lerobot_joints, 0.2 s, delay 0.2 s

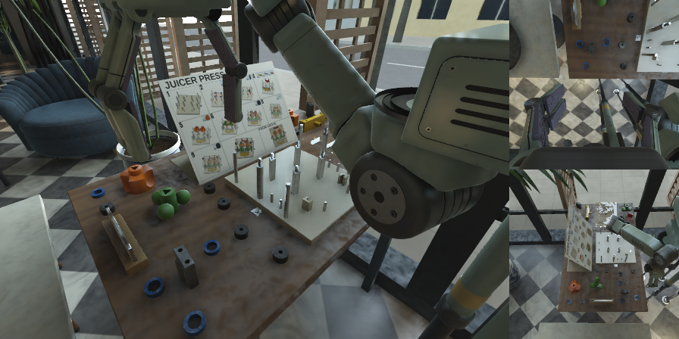R joints 16 116 -42 118 -41 113 -56, 374 218 329, 0 0 -100, 0 -100 0, 94. Torso joints 611. Base. Camera 162 317 422, 64 -55 -54, -66 -75 -1
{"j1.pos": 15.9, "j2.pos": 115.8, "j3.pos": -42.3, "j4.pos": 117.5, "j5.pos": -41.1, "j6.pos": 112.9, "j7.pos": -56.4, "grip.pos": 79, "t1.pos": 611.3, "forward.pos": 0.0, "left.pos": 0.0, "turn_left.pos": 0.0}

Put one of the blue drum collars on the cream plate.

{"j1.pos": 24.9, "j2.pos": 108.0, "j3.pos": -50.1, "j4.pos": 129.1, "j5.pos": -49.4, "j6.pos": 106.2, "j7.pos": -63.2, "grip.pos": 37, "t1.pos": 612.0, "forward.pos": 0.0, "left.pos": 0.0, "turn_left.pos": 0.0}
